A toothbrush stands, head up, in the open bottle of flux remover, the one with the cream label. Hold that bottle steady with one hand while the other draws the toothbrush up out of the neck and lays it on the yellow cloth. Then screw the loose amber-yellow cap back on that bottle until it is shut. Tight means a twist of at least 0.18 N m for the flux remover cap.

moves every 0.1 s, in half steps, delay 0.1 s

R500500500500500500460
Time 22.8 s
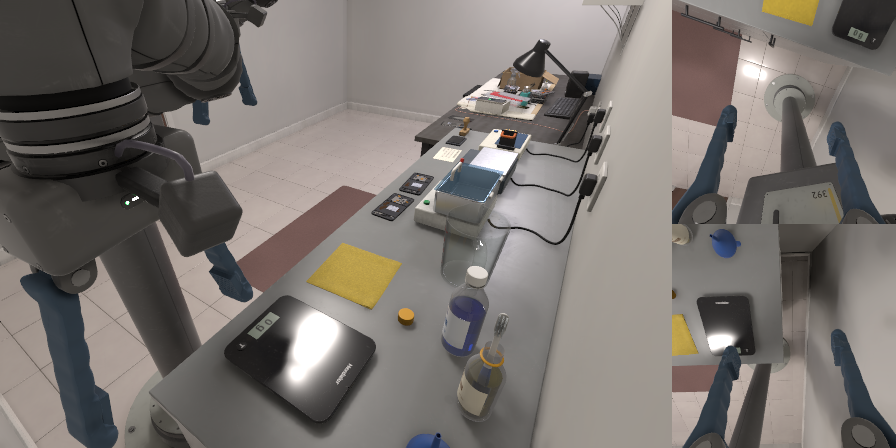C535 R469562290500600500456500410124e457519369 L446551418500600500456500410124e454497501

R510502504502494492460
R526506509504486478460
R554516519507476460500
R579528528509470446460
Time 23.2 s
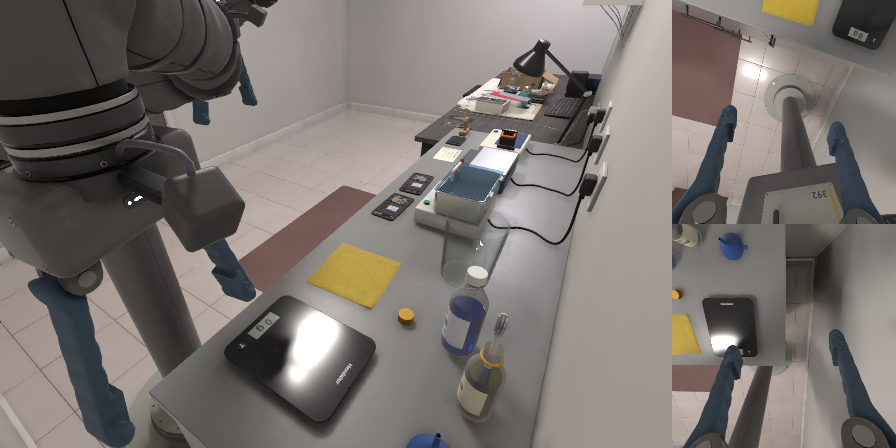C535 R473562291509600502462505408095e457519370 L446551418500600500456500410124e454497501

R599542536507466438479
R611552540505466436500
R615562542503466436500
R617570542499468436500
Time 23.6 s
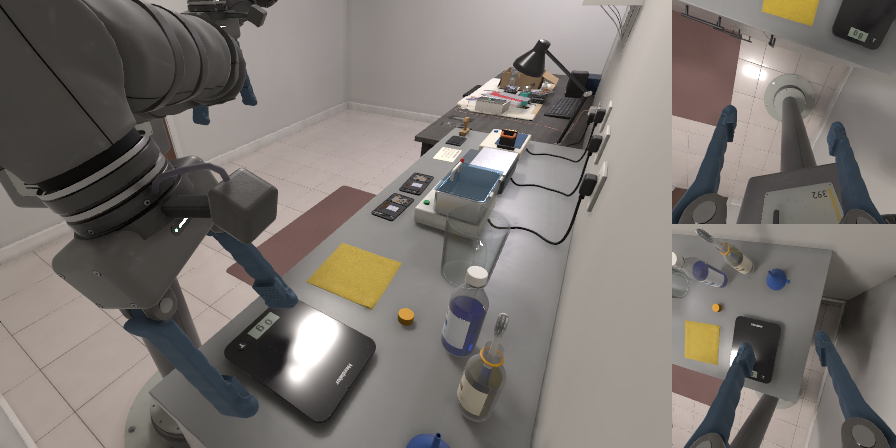C535 R489570297540591510484518403075e458524373 L446551418500600500456500410124e454497501

R615578540497470438500e510582518
R615584540495474438500e508594520
R613588540495476440500e504602518
R613594540493478440500e500608516
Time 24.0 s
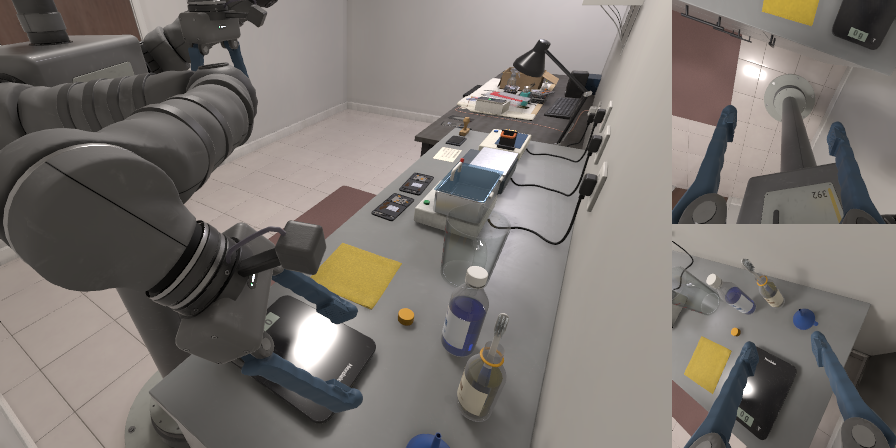C535 R508583303566573517506518402074e460538375 L446551418500600500456500410124e454497501

R613596538491482442500
R613598538491484444500
R609596538491488448500
R603590534491490454500
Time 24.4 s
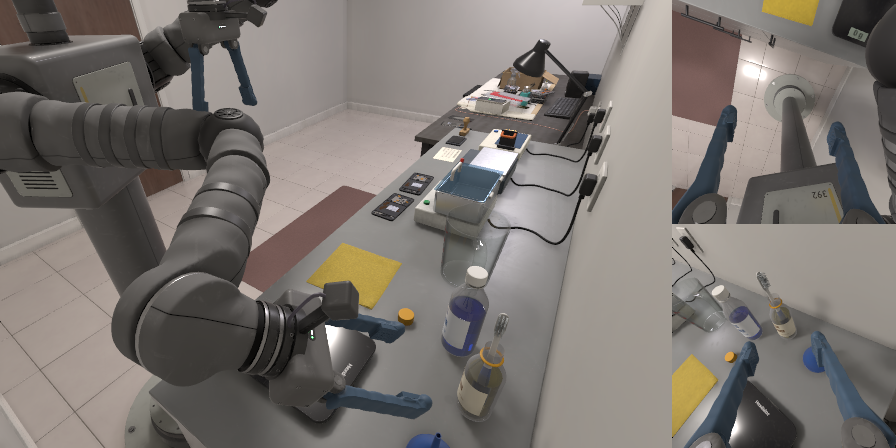C535 R526598309583552522521510403074e459554377 L446551418500600500456500410124e454497501

R591576530491492460500
R580558526493496468500
R558538517494498478500
R534522511
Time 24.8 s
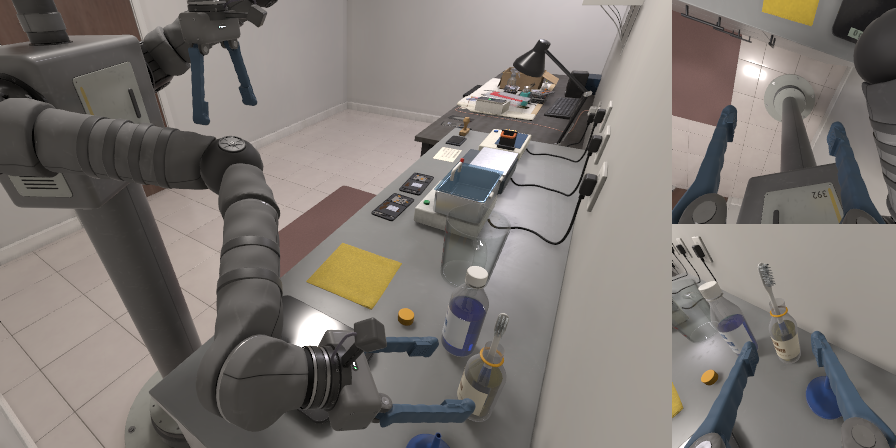C535 R539608314590536524525501403074e458561375 L446551418500600500456500410124e454497501

R516508504
hold
hold
hold
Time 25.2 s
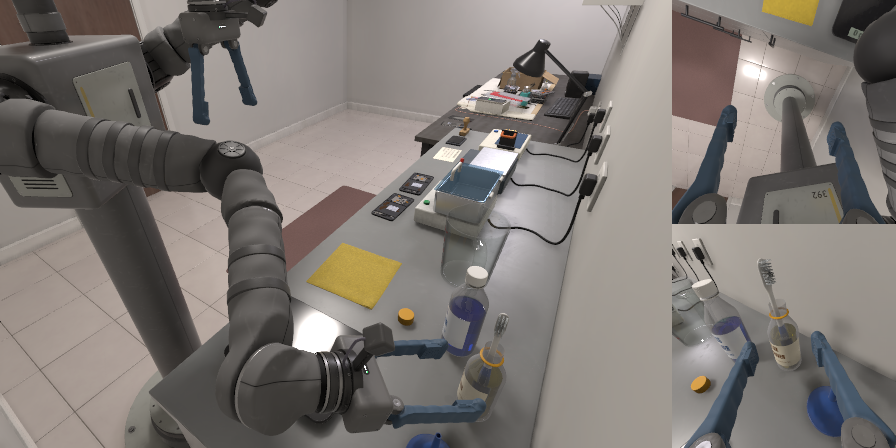C535 R541609314591534524525500403074e457562375 L446551418500600500456500410124e454497501

R518508504
R538514511
R554520515
R560522517
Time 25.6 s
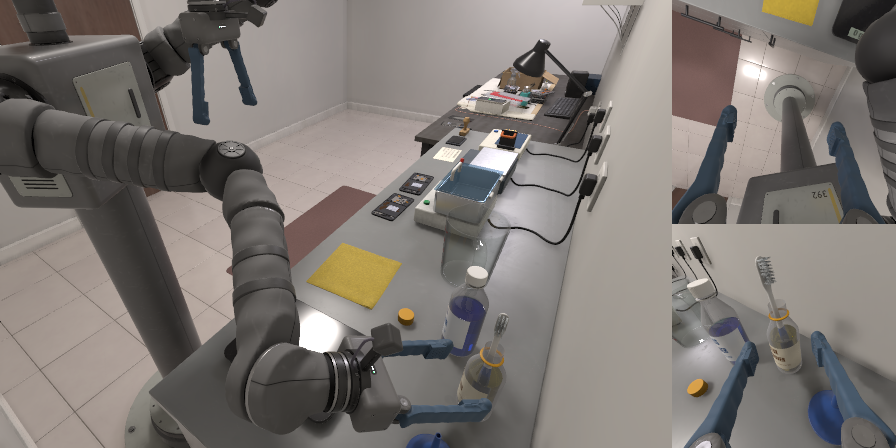C535 R546612316591534524526500403074e458562374 L446551418500600500456500410124e454497501

R556520515
R548518513
R532510509
R516506504500500500500
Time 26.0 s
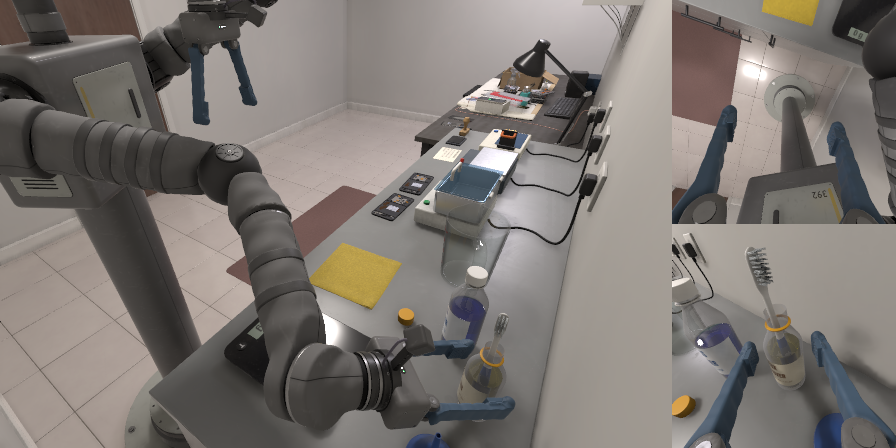C535 R554614318591534524525500403074e458562371 L446551418500600500456500410124e454497501

R506502502
hold
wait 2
R500500500500500500465 L500500500500500500460
L500500500500500500460
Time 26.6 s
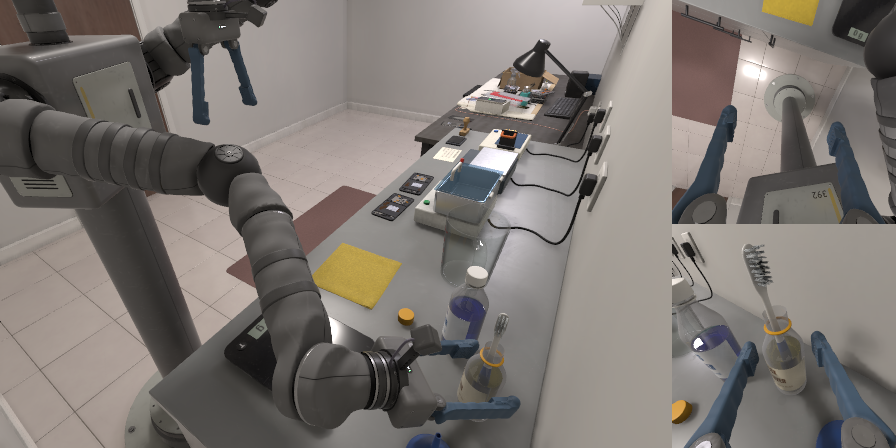C535 R554614318591534524526500403074e458562371 L446551418500600500456500410124e454497501

L500500500500500500460
L500500500500500500460
L500500500500500500460
L500500500500500500460
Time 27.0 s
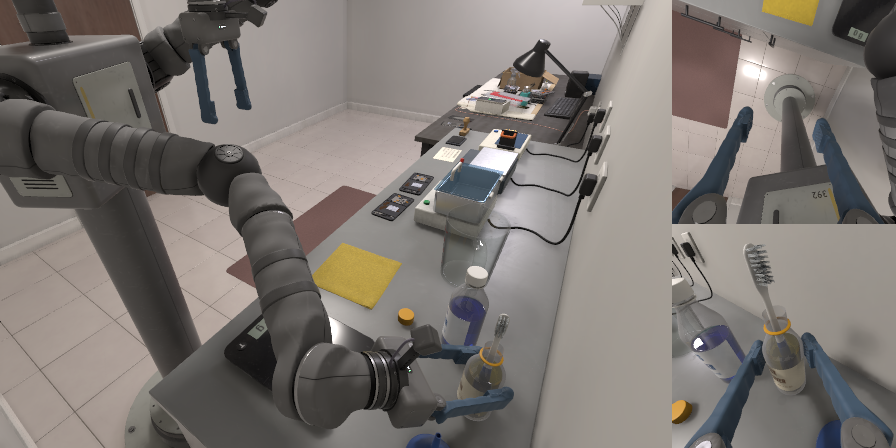C535 R554614318591534524526500403048e458562371 L446551418500600500456500410075e454497501

hold
hold
R490492502500496500500 L506502494494490498500
R472480503500488500500 L520508482486472496500
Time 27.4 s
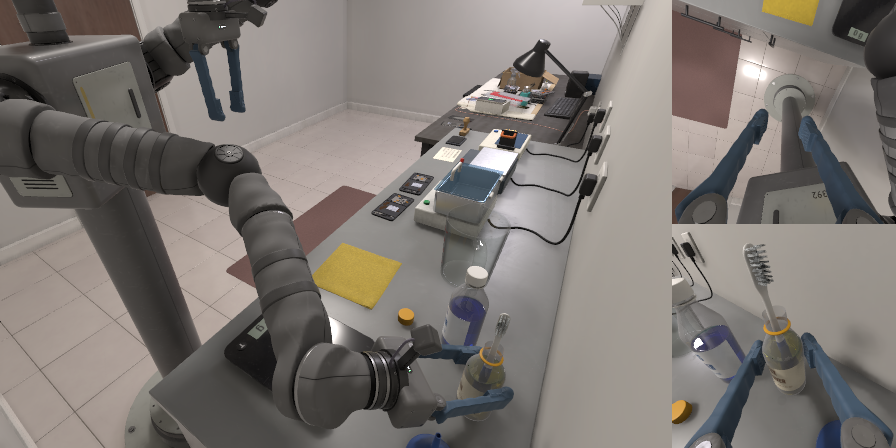C535 R554614318591534524526500403048e458562371 L446551418500600500457500410044e454497501

R450468511500472500500 L541516463474450495500
R432464523500456500500 L563526441466432495500
R421470534500442500500 L581534426458424499500
R419484542502436500500 L592538416454420501500
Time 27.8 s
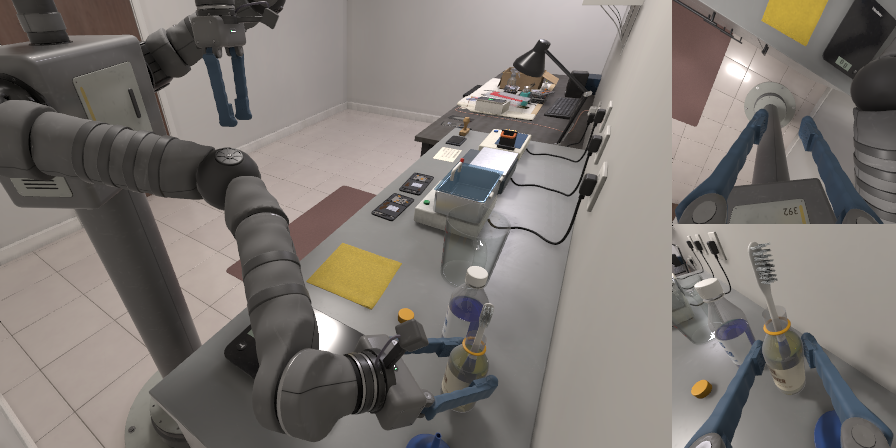C535 R545610321584535540543499410048e457564368 L454555410505599485486486402044e458504502

R425498547502434498500 L598538410452420505500
R437514543502440498500 L600538408452422509500
R451524533502450498500 L602540406452426515500
R466532523502464500500 L602540406450428517500e528614481
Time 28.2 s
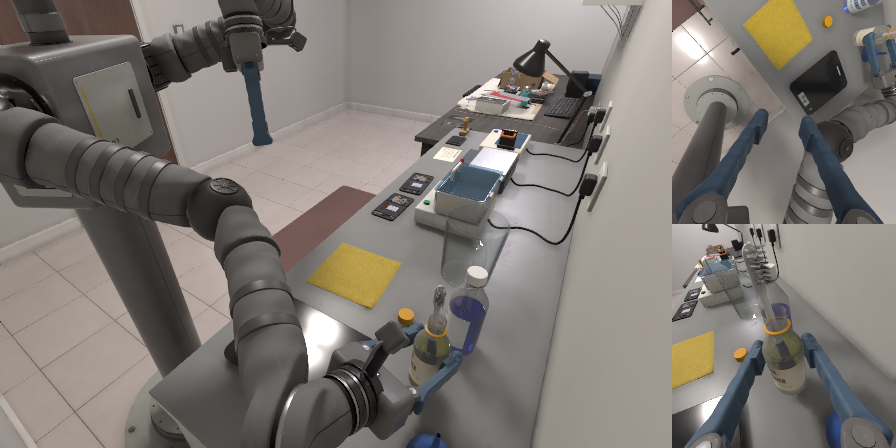C535 R534610328567534566570499429048e454574358 L470561396512593464529462412044e463518501

R480530514502476500500 L604542404448430521500
R490520508 L602542404448432523500
R496508502500494500500 L604542402447434527500
L602542404445438529500
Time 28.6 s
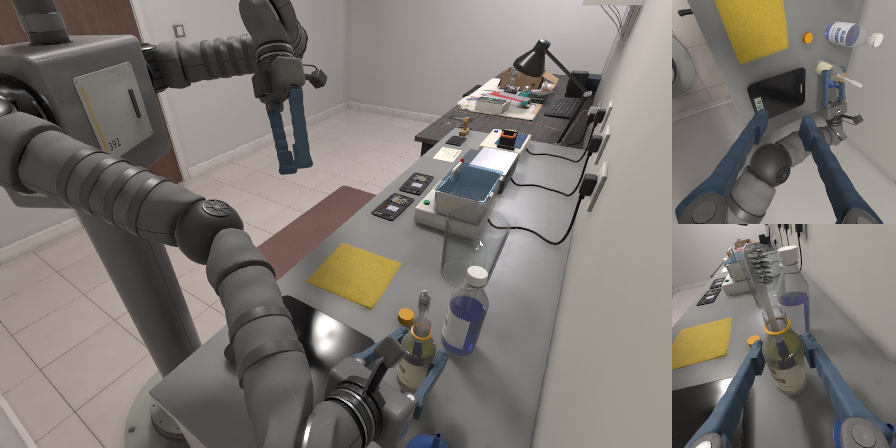C535 R532614329560534573577500437048e452577353 L486567381517582445563448442044e466537496

L602542402445440533500
L602542402443444535500
L602542402443446539500
L600540400443450541500
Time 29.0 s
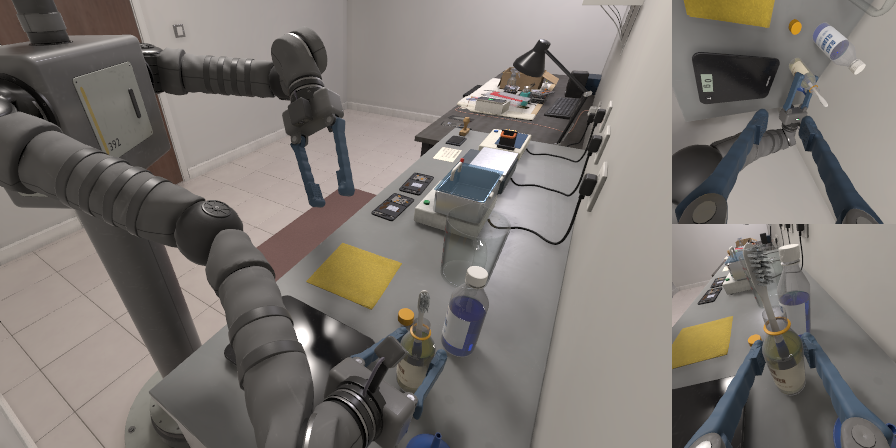C535 R532614329559534573577500437048e452577353 L502574365522567430585451481044e466555488

L598540400443452543500
L596542398443456543500
L590542404443460543500
L582540410447466541500
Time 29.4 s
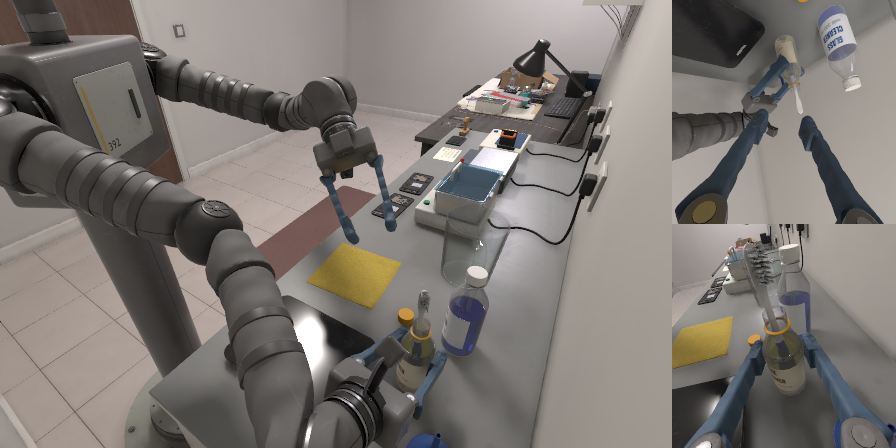C535 R532614329559534573577500437048e452577353 L517580349527550418595474515044e461571473

L566534421453472537500
L549528433463478531500
L533520451474484521500
L519512470484490512500
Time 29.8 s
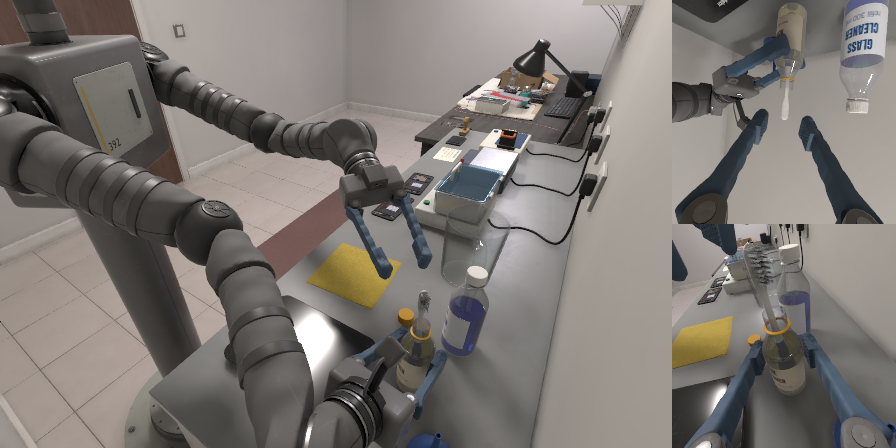C535 R532614329559534573577500437048e452577353 L526584338529537412595497530044e455577459

hold
hold
hold
hold
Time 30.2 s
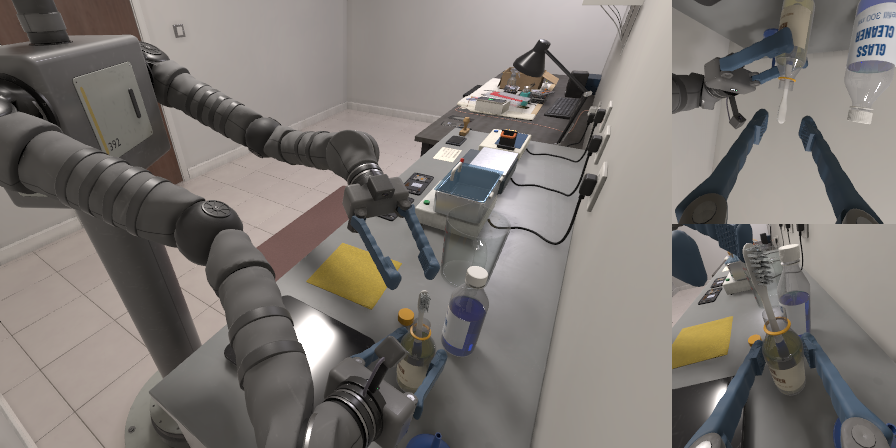C535 R532614329559534573578500437048e452577353 L527585336530534411595500533044e454578457

L502504484
L507510468
L511516454
L513518450
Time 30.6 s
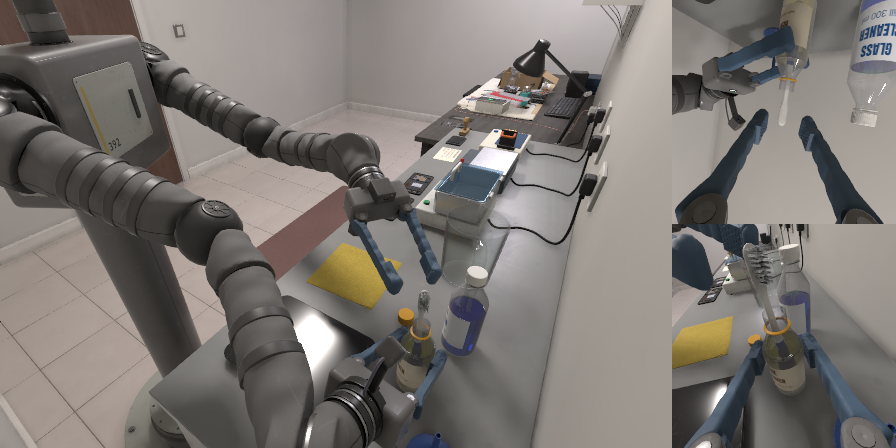C535 R532614329559534573577500437048e452577353 L528586333530534411595500532044e453575453

L513518458
L509512466
L506508478
hold
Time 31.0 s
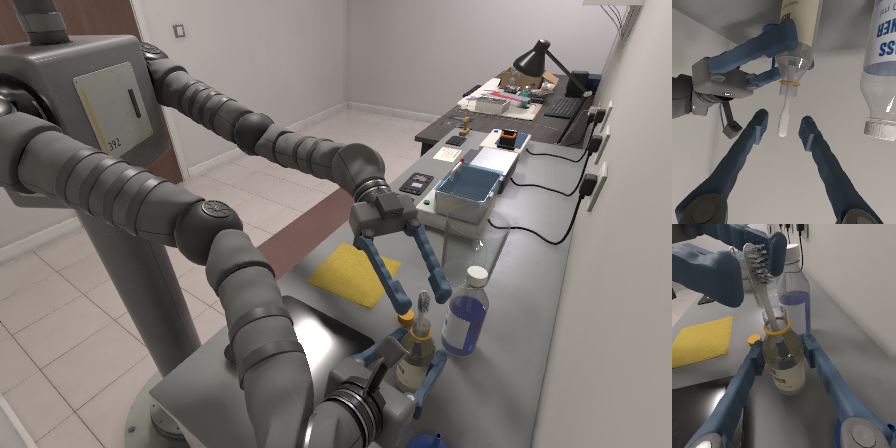C535 R532614329559534573577500437048e452577353 L530589326530534411595500532044e451570444

L502502496500500500500
hold
hold
hold
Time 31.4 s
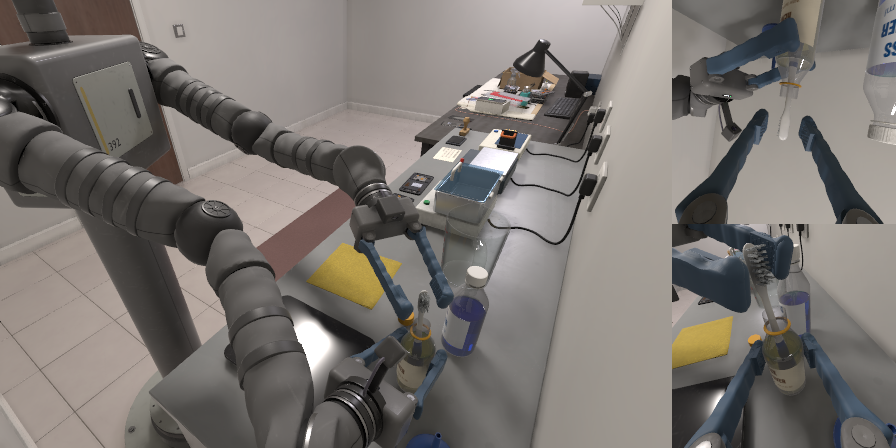C535 R532614329559534573578500437048e452577353 L530589326530534411595500532044e451570443

L500500500500500500460
L500500500500500500460
L500500500500500500460
hold
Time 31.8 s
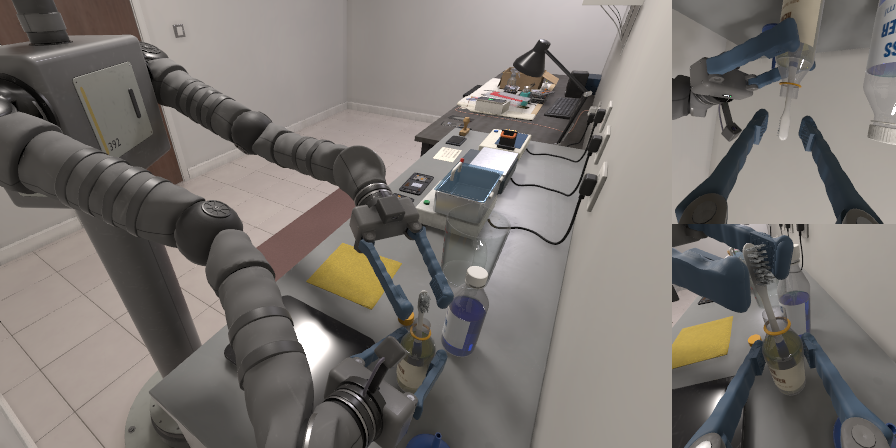C535 R532614329559534573577500437048e452577353 L530589326530534411595500532033e451570443

L500500500500500500467
hold
hold
hold
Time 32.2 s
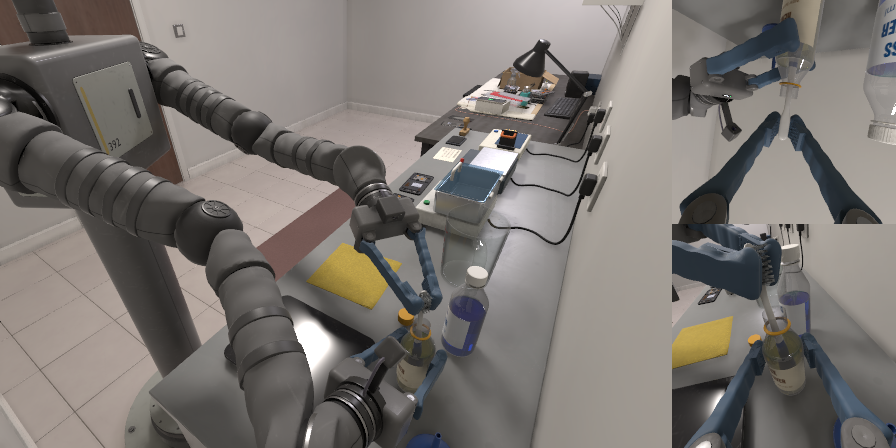C535 R532614329559534573577500437048e452577353 L530589326530534411595500532011e451570443

L500486500
L500462500
L500434500
L500410500
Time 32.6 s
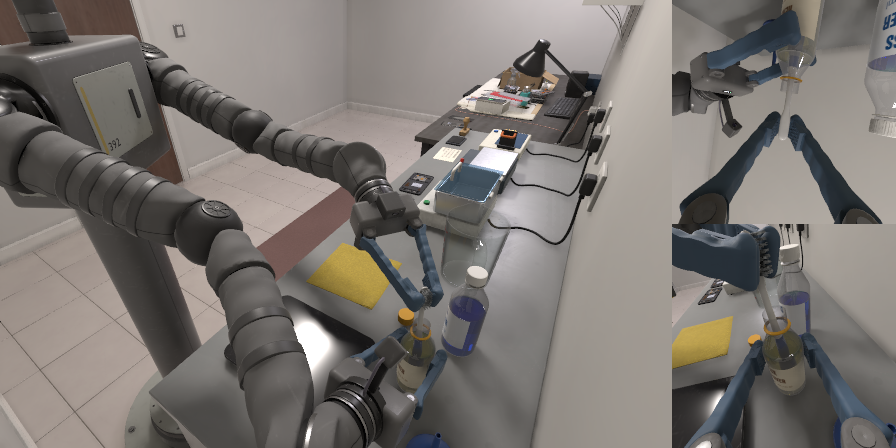C535 R532614329559534573578500437048e452577353 L530585326530534411595500532011e452568444

L498398500e516460506
L500390500
L500388502
L500384500
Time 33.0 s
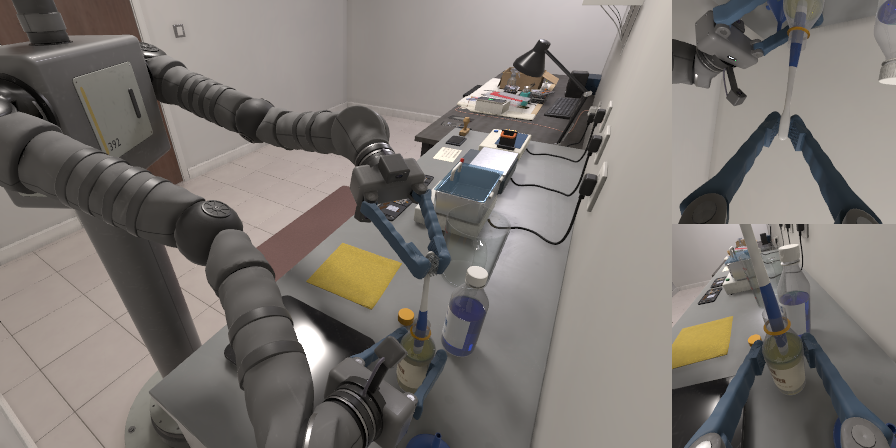C535 R532614329559534573578500437048e452577353 L530568326530534411595500532011e454561445

L504388510500496512500
L511396526499486536500
L521422554499474562500
L530456583498464584500
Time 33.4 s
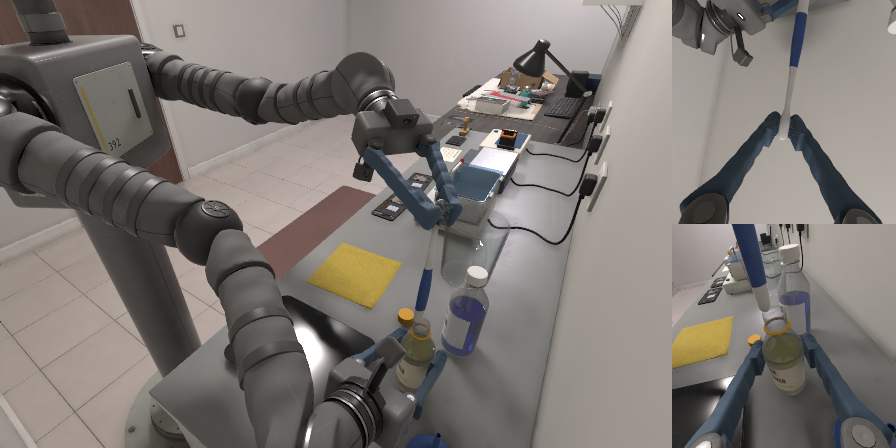C535 R532614329559534573577500437048e452577353 L531552329530538413592514537011e457549445

L532490605498454596500
L530516619500448602500
L522534624500444602500
L511548626502440598500e525508567
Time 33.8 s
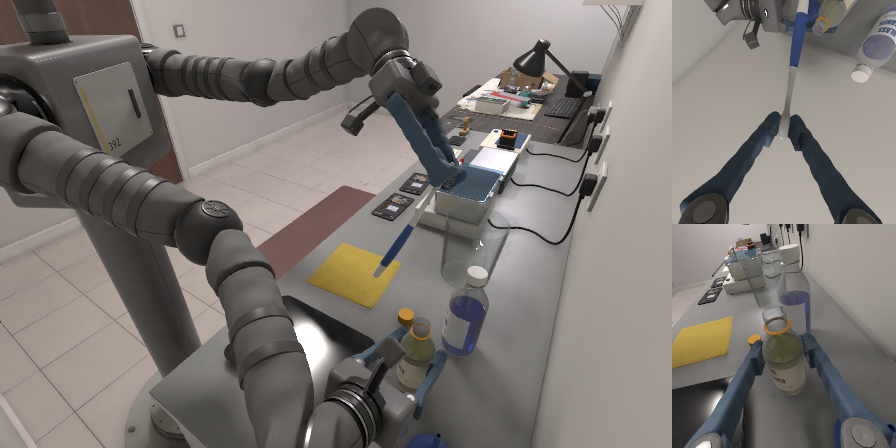C535 R532614329559534573578500437048e452577353 L536552347527553420559556558011e461543454

L502560624502436594500
L492570622504432592500
L484578618504430588500
L474586615506428584500
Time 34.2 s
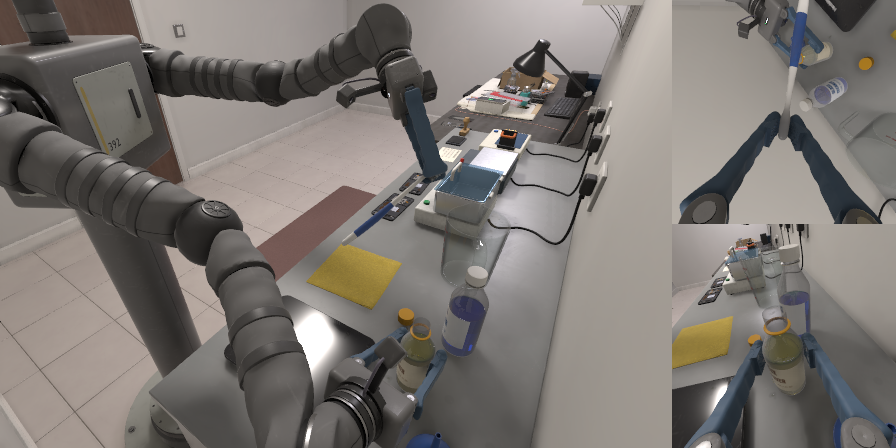C535 R532614329559534573578500437048e452577353 L535563368523569431495571570011e464548466

L466592609506426580500
L458598605508424576500
L452602601511424570500
L446608597511424566500
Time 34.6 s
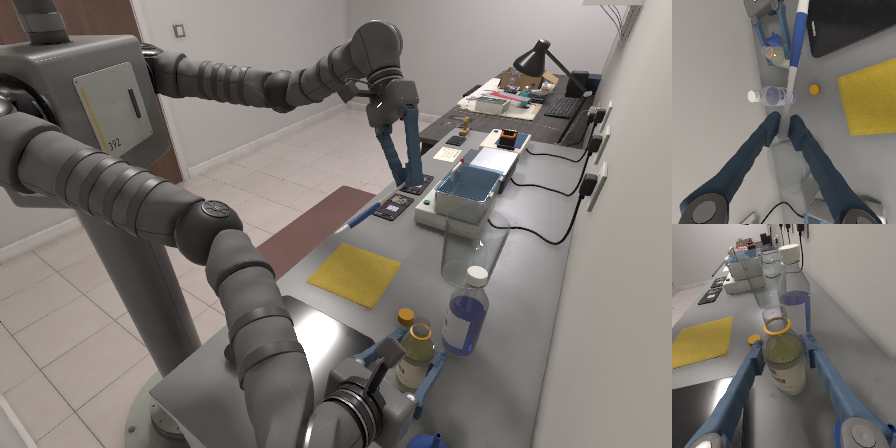C535 R532614329559534573578500437048e452577353 L530576383519579442446558561011e465557479

L440612591511424562500
L436618585511422558500e487558568
L432622579513422552500e485550568
L429626573513424548500e483548564
